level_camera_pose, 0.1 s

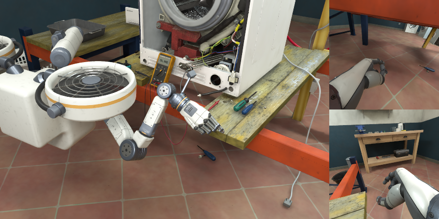R 192 605 859, 72 70 7, 30 -22 -93, 25, tips 15 19 124, 15 75 125, 7 43 74, -10 40 66, -22 39 59. L -364 982 1415, 71 69 -8, -20 9 -98, 0, tips 33 -78 94, 28 -110 122, 6 -40 64, -10 -38 59, -22 -38 55. Camera 1238, 1 53 85, 100 -1 0
R548651465572570507530478407025t500500500i500500500m500500500r500500500l500500500 L409746604571569492480509402000t500500500i500500500m500500500r500500500l500500500

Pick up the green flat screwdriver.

R556647476569570519545478413025 Lt500500501r500501500
